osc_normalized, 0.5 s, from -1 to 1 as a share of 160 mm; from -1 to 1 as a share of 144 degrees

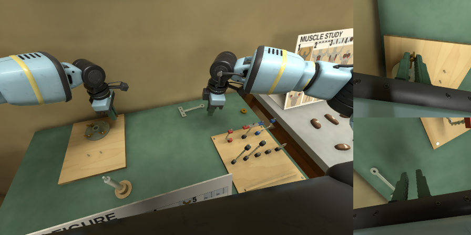R 543 -218 101, 0 0 -100, -98 21 0, 17. L 599 192 88, -1 0 -100, -100 3 1, 12. Base. Head -10 52. Camera 202 -13 531, 61 -11 -79, -17 -98 0

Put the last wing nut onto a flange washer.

[0.000, 0.000, 0.000, 0.000, 0.000, 0.000, 0.69, 0.145, 0.403, -0.237, 0.002, -0.001, 0.232, 1.00, 0.000, 0.000, 0.000, 0.000, 0.000]
